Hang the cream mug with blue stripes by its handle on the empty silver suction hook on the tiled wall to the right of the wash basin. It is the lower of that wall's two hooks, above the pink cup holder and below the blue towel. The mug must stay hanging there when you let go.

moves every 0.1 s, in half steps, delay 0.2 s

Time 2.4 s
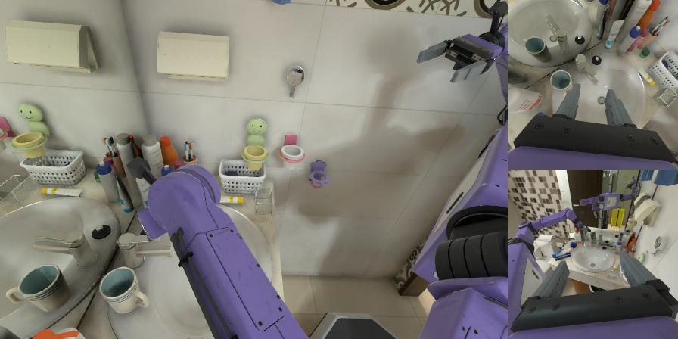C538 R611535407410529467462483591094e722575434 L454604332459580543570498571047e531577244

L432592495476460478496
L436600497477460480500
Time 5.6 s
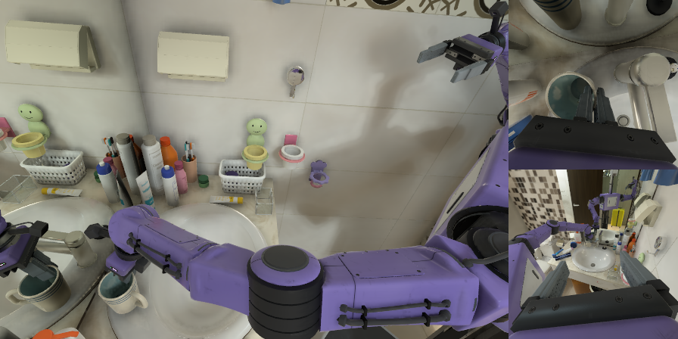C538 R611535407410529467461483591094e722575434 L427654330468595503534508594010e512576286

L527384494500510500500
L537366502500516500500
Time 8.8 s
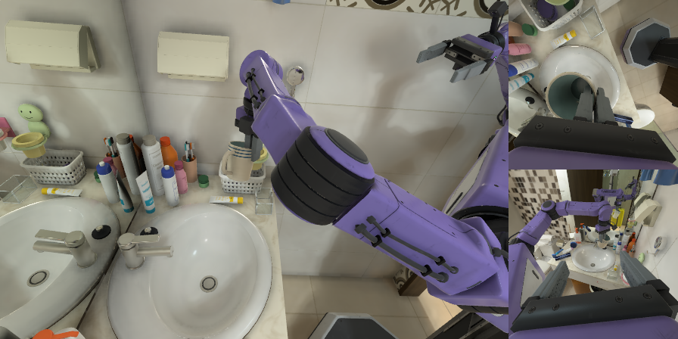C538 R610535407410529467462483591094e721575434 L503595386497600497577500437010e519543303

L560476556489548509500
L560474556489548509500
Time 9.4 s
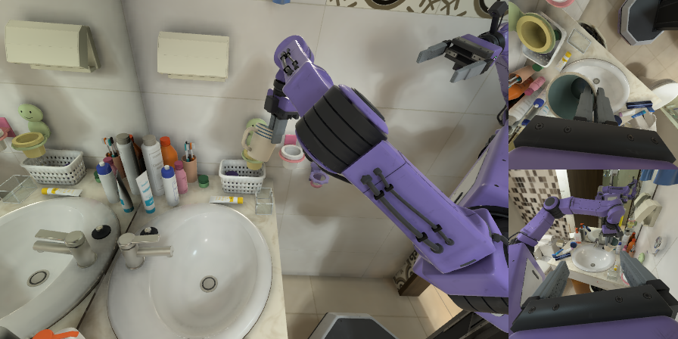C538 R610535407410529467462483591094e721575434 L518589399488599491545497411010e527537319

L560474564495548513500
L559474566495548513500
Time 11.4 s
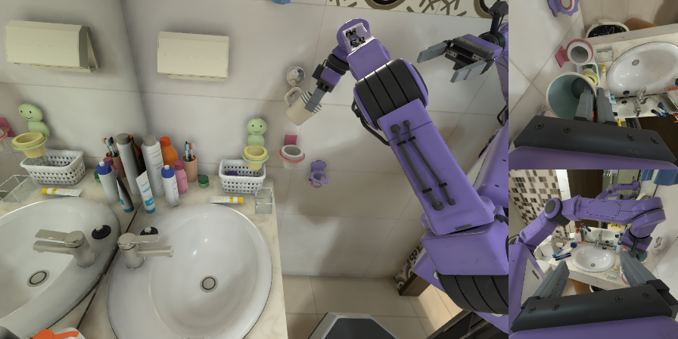C538 R610535407410529467461483591094e722575434 L545578433465593505469493405010e554534346

L501526540509498511500
L497528531509496513500
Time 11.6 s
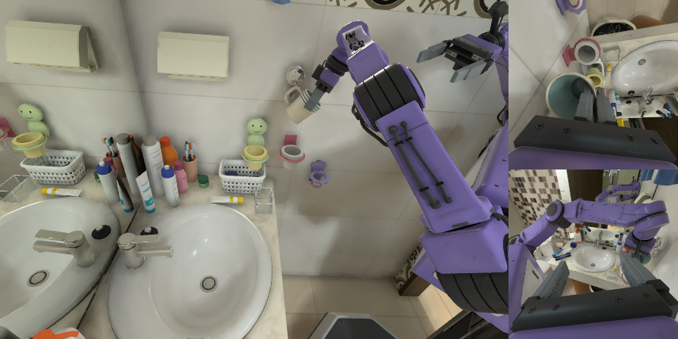C538 R610535407410529467462483591094e722575434 L545579438464593509468497405010e556536349

L493530526507496514500
L490532521507496522500
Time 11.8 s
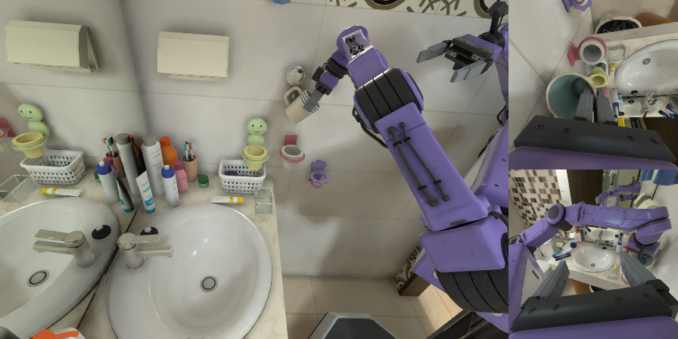C538 R611535407410529467462483591094e721575434 L545582441461591511469498405010e557538351

L486532514508498530500
L485532510507498536500
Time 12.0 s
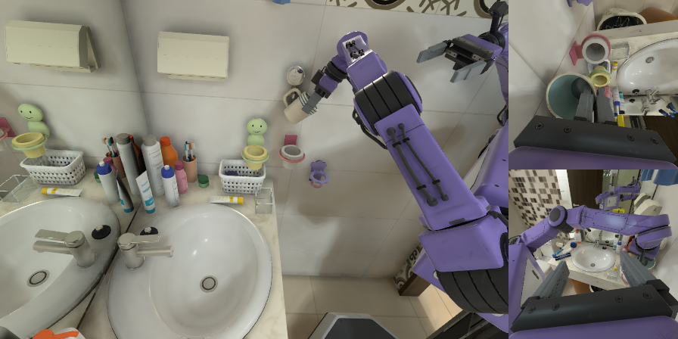C538 R611535407410529467461483591094e721575434 L545584443457589512470499404010e558540353

L484528506508498538500
L488518503506498527500
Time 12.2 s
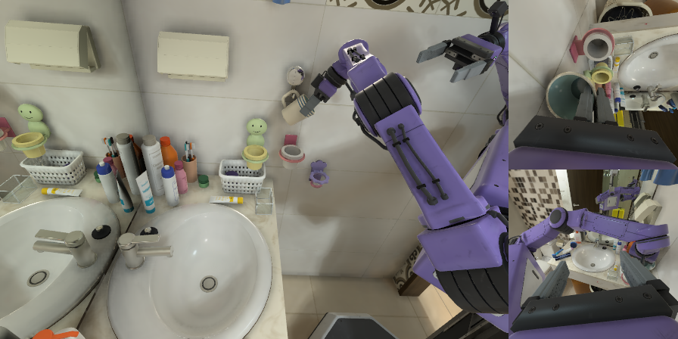C538 R610535407410529467461483591094e721575434 L543587444449585513471498404010e559541354

hold
L497500499502500506500
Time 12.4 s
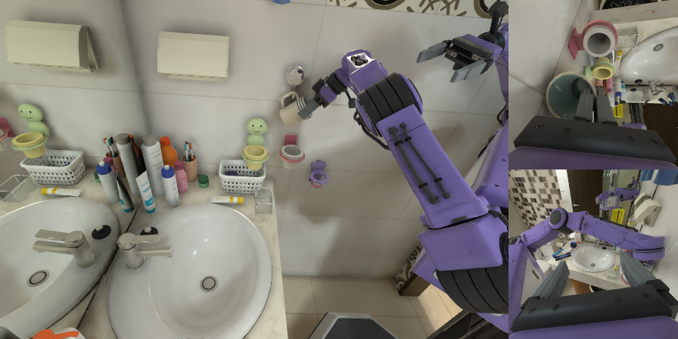C538 R611535407410529467461483591094e721575434 L542590445441579515472497404010e560541354

hold
hold
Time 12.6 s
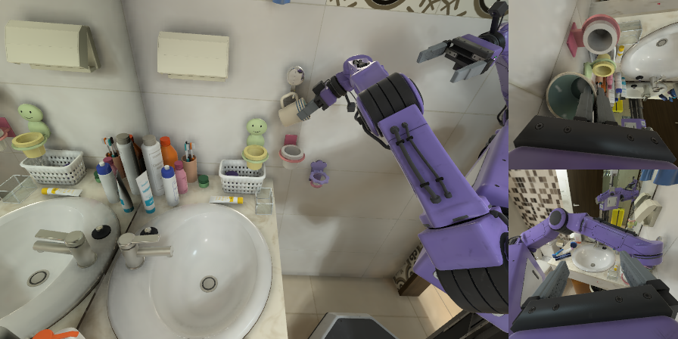C538 R611535407410529467461483591094e722575434 L541590445438577515473497404010e560541354

hold
hold
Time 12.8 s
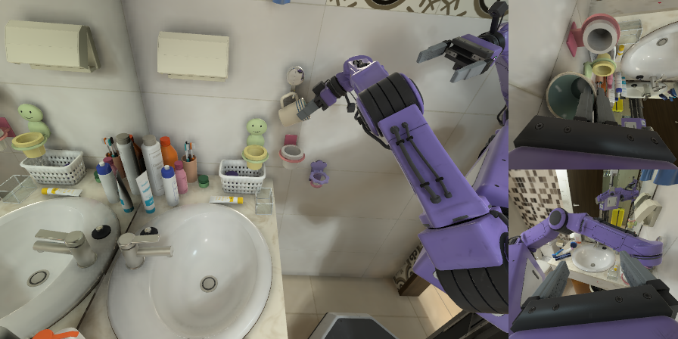C538 R611535407410529467461483591094e722575434 L541590445437576515473497404010e560541354

L500500500500500500524
hold
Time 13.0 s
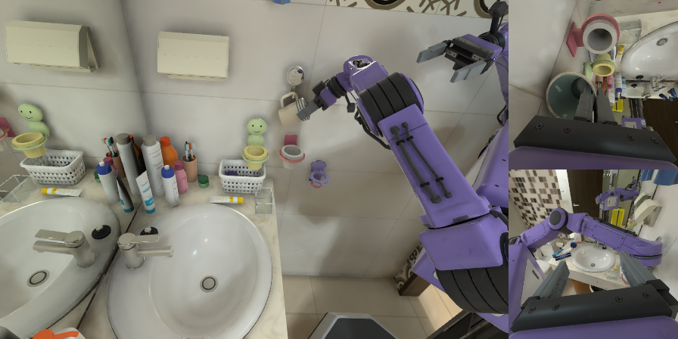C538 R611535407410529467461483591094e722575434 L541590445437576515473497404010e560541354

hold
hold
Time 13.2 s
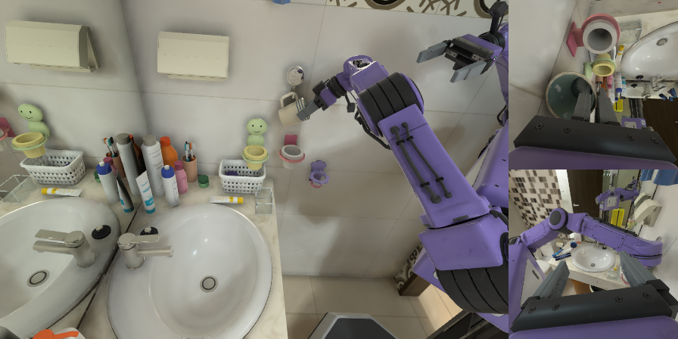C538 R611535407410529467461483591094e722575434 L541590445437576515473497404031e560541354

L503498498
L516482494
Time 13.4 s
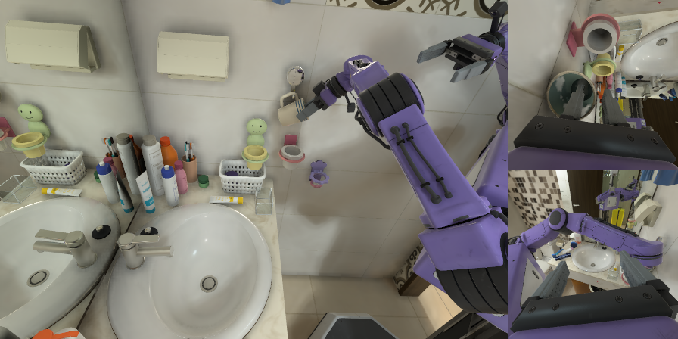C538 R611535407410529467461483591094e722575434 L541590445437576515473497404034e561541354

L531462489
L545444474
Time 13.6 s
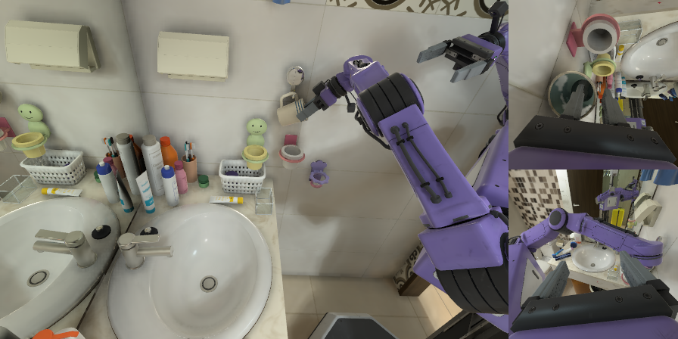C538 R611535407410529467461483591094e722575434 L542590445437576515473497404034e561541354

L551438458
L542450426
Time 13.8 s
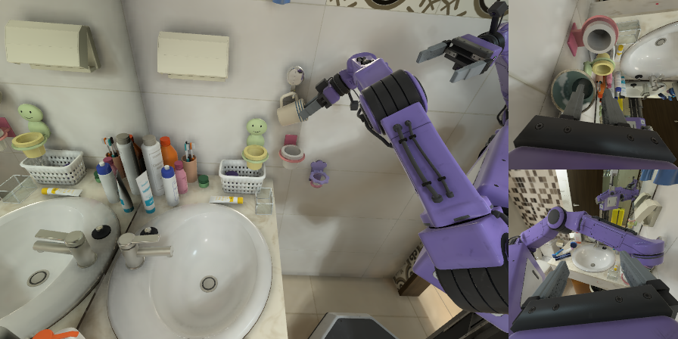C538 R610535407410529467461483591094e722575434 L544587444437576515473497404034e561540354

L525468401
L511484398
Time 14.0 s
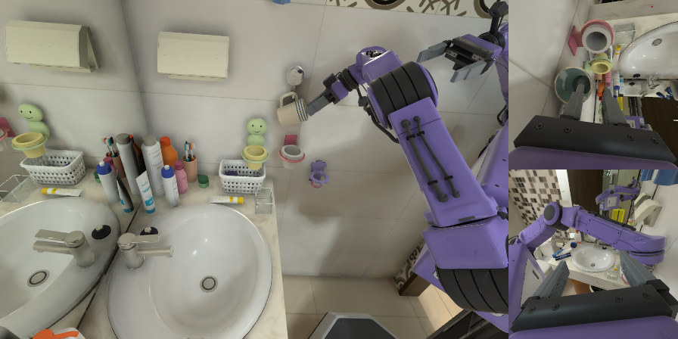C538 R611535407410529467461483591094e722575434 L549582441437576516472497404034e562536352

L505492415
L502496446
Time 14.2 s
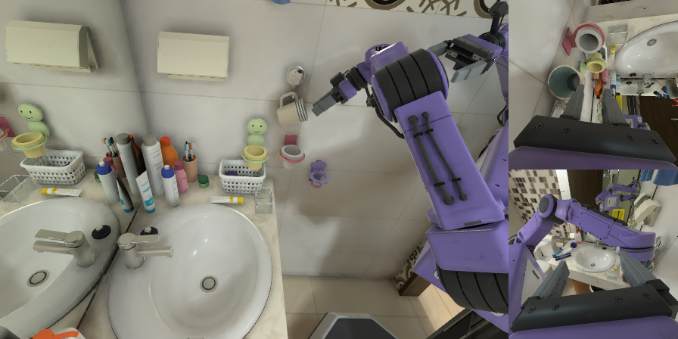C538 R611535407410529467461483591094e722575434 L551580433437576516472497404034e560530346

hold
L502500492
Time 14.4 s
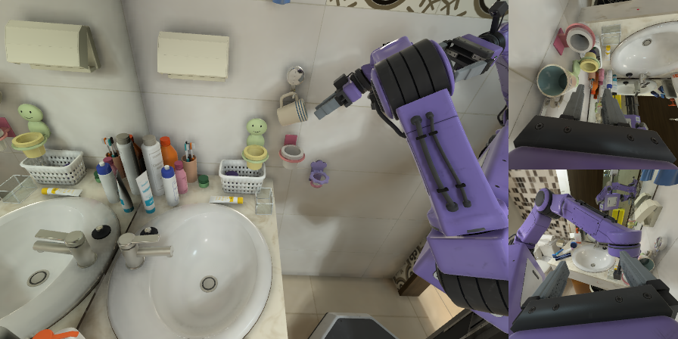C538 R610535407410529467461483591094e722575434 L551579426437576516472497404034e556526340

hold
hold
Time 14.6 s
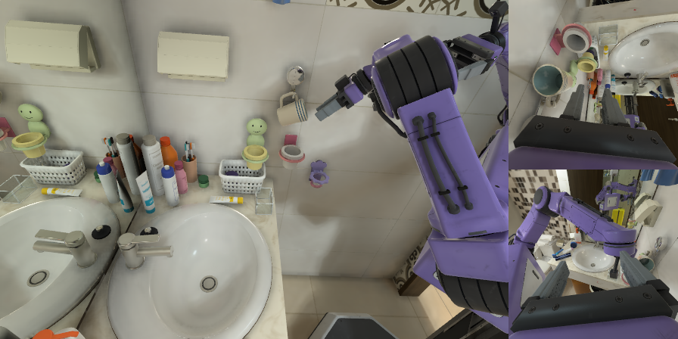C538 R611535407410529467461483591094e722575434 L551579424437576516472497404034e555525338

hold
hold
